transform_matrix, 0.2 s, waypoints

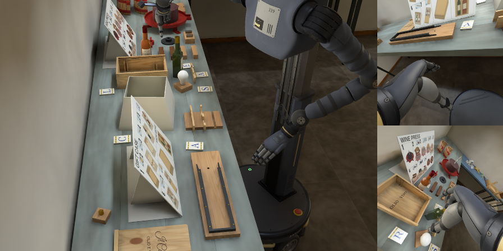R 267 -571 1085, -1 0 -100, -42 -91 1, 63, tips 15 -6 124, 15 100 125, 6 43 74, -10 40 66, -21 39 60. L 190 150 771, 4 -31 -95, -99 -11 0, 96, tips 15 12 123, 21 -106 124, 4 -106 125, -12 -107 122, -28 -104 102. Base. Camera 1208 1101 1960, -44 -66 -61, -83 55 0
right matrix: 0.906 -0.424 -0.010 0.267 -0.424 -0.906 -0.005 -0.571 -0.007 0.009 -1.000 1.085; gripper: 0.063; thumb: 0.015 -0.006 0.124; index: 0.015 0.100 0.125; middle: 0.006 0.043 0.074; ring: -0.010 0.040 0.066; little: -0.021 0.039 0.060
left matrix: 0.100 -0.994 0.035 0.190 -0.943 -0.106 -0.315 0.150 0.316 -0.002 -0.949 0.771; gripper: 0.096; thumb: 0.015 0.012 0.123; index: 0.021 -0.106 0.124; middle: 0.004 -0.106 0.125; ring: -0.012 -0.107 0.122; little: -0.028 -0.104 0.102
base: 0.000 0.000 0.000

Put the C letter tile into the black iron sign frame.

right matrix: 0.906 -0.424 -0.007 0.263 -0.424 -0.906 -0.001 -0.572 -0.006 0.004 -1.000 1.086
left matrix: 0.086 -0.995 0.040 0.187 -0.941 -0.094 -0.324 0.149 0.326 -0.010 -0.945 0.773
base: 0.003 0.000 0.017
